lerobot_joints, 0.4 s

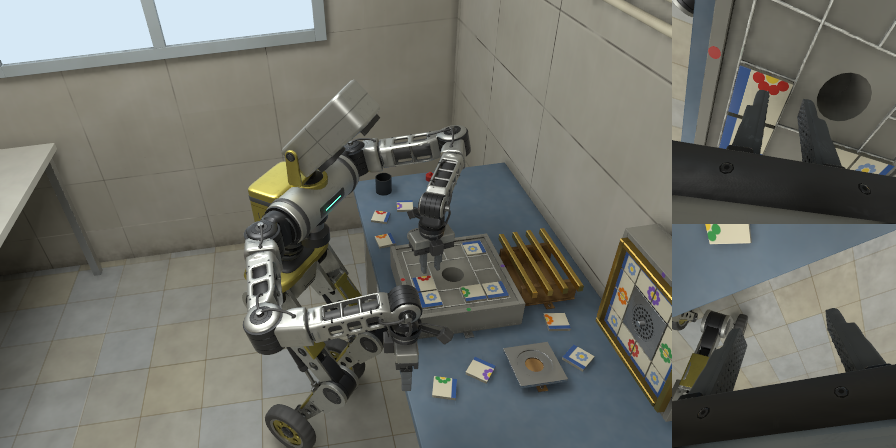R joints 92 54 -81 89 91 -101 4, 482 -303 150, 0 0 -100, 53 -85 0, 74. L joints 103 27 -97 109 101 -85 -141, 380 56 126, 0 0 -100, 68 74 0, 28. Torso joints 321. Base. Camera 828 -993 1161, -46 64 -61, 84 53 -8
{"right_j1.pos": 91.8, "right_j2.pos": 54.0, "right_j3.pos": -80.6, "right_j4.pos": 89.4, "right_j5.pos": 91.2, "right_j6.pos": -101.0, "right_j7.pos": 3.9, "right_grip.pos": 67, "left_j1.pos": 103.2, "left_j2.pos": 26.5, "left_j3.pos": -96.9, "left_j4.pos": 109.4, "left_j5.pos": 100.7, "left_j6.pos": -85.3, "left_j7.pos": -140.9, "left_grip.pos": 26, "t1.pos": 321.0, "forward.pos": 0.0, "left.pos": 0.0, "turn_left.pos": 0.0}

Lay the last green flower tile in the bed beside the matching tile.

{"right_j1.pos": 89.9, "right_j2.pos": 48.6, "right_j3.pos": -80.9, "right_j4.pos": 86.2, "right_j5.pos": 89.6, "right_j6.pos": -99.1, "right_j7.pos": -11.5, "right_grip.pos": 67, "left_j1.pos": 105.8, "left_j2.pos": 37.8, "left_j3.pos": -96.8, "left_j4.pos": 111.6, "left_j5.pos": 102.9, "left_j6.pos": -88.2, "left_j7.pos": -132.3, "left_grip.pos": 26, "t1.pos": 320.9, "forward.pos": 0.0, "left.pos": 0.0, "turn_left.pos": 0.0}
